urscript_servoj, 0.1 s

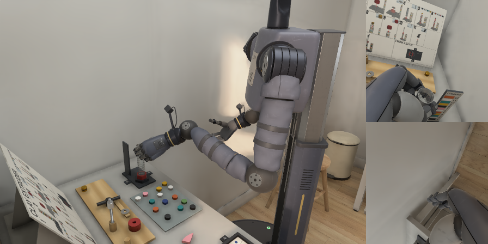R joints -59 19 -12 127 -69 -15 -124, 272 -201 96, 94 32 11, 20 -25 -95, 96, tips 15 -12 123, 21 106 124, 4 106 125, -13 107 122, -28 104 102. L joints 4 15 -36 111 -34 -64 123, 545 108 133, 70 -44 -57, -53 -85 0, 0, tips 20 -37 122, 18 -49 121, 6 -47 62, -10 -40 60, -21 -40 54. Torso joints 728. Base. Camera 279 1027 638, 9 -92 -38, -100 -10 0
servoj([-1.0383, 0.3350, -0.2046, 2.2237, -1.2060, -0.2608, -2.1683]) # right
rq_move(0) # right
set_thumb([0.015, -0.012, 0.123]) # right
set_index([0.021, 0.106, 0.124]) # right
set_middle([0.004, 0.106, 0.125]) # right
set_ring([-0.013, 0.107, 0.122]) # right
set_little([-0.028, 0.104, 0.102]) # right
servoj([0.0712, 0.2658, -0.6235, 1.9416, -0.6016, -1.1212, 2.1465]) # left
rq_move(255) # left
set_thumb([0.020, -0.037, 0.122]) # left
set_index([0.018, -0.049, 0.121]) # left
set_middle([0.006, -0.047, 0.062]) # left
set_ring([-0.010, -0.040, 0.060]) # left
set_little([-0.021, -0.040, 0.054]) # left
set_torso([0.728])
set_base([0.000, 0.000, 0.0000])

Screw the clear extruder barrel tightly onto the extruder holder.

servoj([-1.0390, 0.3366, -0.2056, 2.2254, -1.2043, -0.2629, -2.1697]) # right
servoj([0.0982, 0.3965, -0.6371, 1.9744, -0.4072, -1.0079, 2.0710]) # left
set_thumb([0.021, -0.075, 0.100]) # left
set_index([0.024, -0.020, 0.102]) # left
set_middle([0.007, -0.045, 0.063]) # left
set_ring([-0.010, -0.040, 0.058]) # left
set_little([-0.021, -0.040, 0.053]) # left
set_base([0.000, 0.000, -0.0003])
